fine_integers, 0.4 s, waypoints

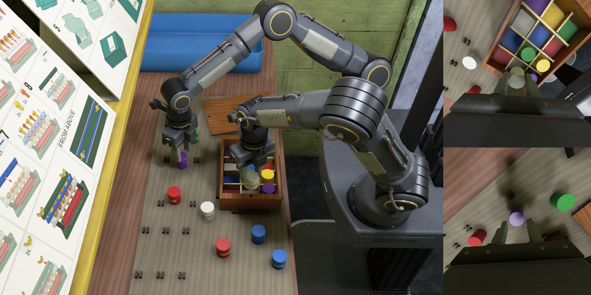R 590 -38 80, 0 0 -100, -50 -87 0, 41. L 394 76 123, 0 0 -100, -87 -50 0, 35. Base. Camera 453 840 1050, 2 -68 -73, -100 -2 0
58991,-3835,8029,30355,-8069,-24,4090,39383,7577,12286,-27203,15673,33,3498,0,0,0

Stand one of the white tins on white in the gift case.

59001,-3762,6696,30349,-8069,-22,4090,39490,7615,11364,-27206,15673,31,97,4,-5,-2
